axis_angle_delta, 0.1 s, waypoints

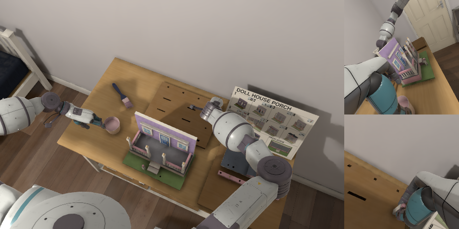R 817 -192 64, 0 -1 -100, 98 -20 0, 0, tips 21 43 153, 25 71 154, 8 55 88. L 490 348 174, 6 -25 -97, -22 94 -26, 46, tips 21 -12 153, 21 -103 154, 9 -54 93. Base. Camera 79 -208 1441, 42 15 -89, 32 -95 0

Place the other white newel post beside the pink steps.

right position: 0.0 0.0 1.7; thumb: 0.1 1.5 -0.5; index: 0.2 -1.4 -0.5; middle: 0.0 0.0 -0.4
left position: -0.1 -0.1 0.0; rotation: 0.06 -0.47 -0.88 0.3; gripper: 4.6; index: 0.0 0.0 0.0; middle: 0.0 0.0 -0.1
base: 0.0 0.0 -0.1
